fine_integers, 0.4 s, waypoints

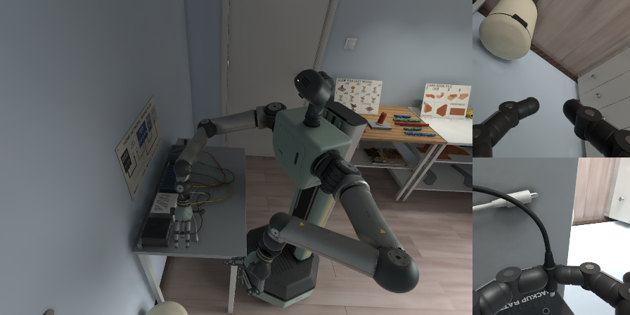R 627 11 55, 19 42 -89, 24 86 46, 4, tips 0 -12 128, 23 80 145, 0 9 130, -23 77 145. L 474 344 138, 42 11 -90, -26 97 -1, 22, tips 0 20 145, 23 -102 129, 0 -19 146, -23 -102 129. Base. Camera 683 653 1016, -33 -71 -63, -92 38 5
62688,1127,5477,4214,29043,6928,376,0,-1227,12793,2303,7969,14463,0,920,13015,-2303,7723,14494,47432,34378,13831,-3520,26709,700,2160,0,2042,14470,2303,-10235,12925,0,-1888,14608,-2303,-10220,12923,0,0,0

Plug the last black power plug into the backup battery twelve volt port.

64831,620,3637,5715,28659,6979,0,0,664,11444,2303,8021,14438,0,-2076,10414,-2303,7731,14487,47421,34378,13842,-3514,26710,718,2203,0,2024,14474,2303,-10223,12943,0,-1830,14609,-2303,-10190,12966,18,-1,2
